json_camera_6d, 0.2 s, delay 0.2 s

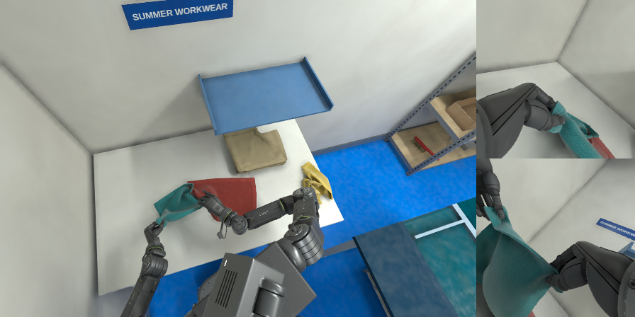R -161 192 1087, -64 -12 76, -48 -71 -51, 0, tips 14 31 105, 23 41 105, 4 41 106, -10 38 102, -23 75 92. L -316 262 1021, 36 -49 79, 93 18 -31, 0, tips 13 -34 105, 19 -46 107, 4 -43 108, -10 -38 102, -23 -40 92. Base. Camera 1214, 6 -47 -88
{"right": {"position": [-0.161, 0.192, 1.087], "rotation": [-0.603, 0.691, -0.398, -0.481, -0.713, -0.509], "gripper": 0.000, "thumb": [0.014, 0.031, 0.105], "index": [0.023, 0.041, 0.105], "middle": [0.004, 0.041, 0.106], "ring": [-0.010, 0.038, 0.102], "little": [-0.023, 0.075, 0.092]}, "left": {"position": [-0.316, 0.262, 1.021], "rotation": [-0.013, -0.852, -0.524, 0.932, 0.179, -0.315], "gripper": 0.000, "thumb": [0.013, -0.034, 0.105], "index": [0.019, -0.046, 0.107], "middle": [0.004, -0.043, 0.108], "ring": [-0.010, -0.038, 0.102], "little": [-0.023, -0.040, 0.092]}, "base": [0.000, 0.000, 0.000]}

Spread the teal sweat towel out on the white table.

{"right": {"position": [-0.140, 0.255, 1.113], "rotation": [-0.584, 0.704, -0.404, -0.535, -0.708, -0.461], "gripper": 0.000, "thumb": [0.015, 0.052, 0.096], "index": [0.016, 0.030, 0.100], "middle": [0.004, 0.036, 0.103], "ring": [-0.010, 0.038, 0.102], "little": [-0.023, 0.075, 0.092]}, "left": {"position": [-0.295, 0.325, 1.045], "rotation": [-0.068, -0.857, -0.511, 0.919, 0.146, -0.367], "gripper": 0.000, "thumb": [0.015, -0.052, 0.098], "index": [0.017, -0.032, 0.101], "middle": [0.004, -0.034, 0.103], "ring": [-0.010, -0.039, 0.102], "little": [-0.023, -0.041, 0.092]}, "base": [0.000, 0.000, 0.000]}
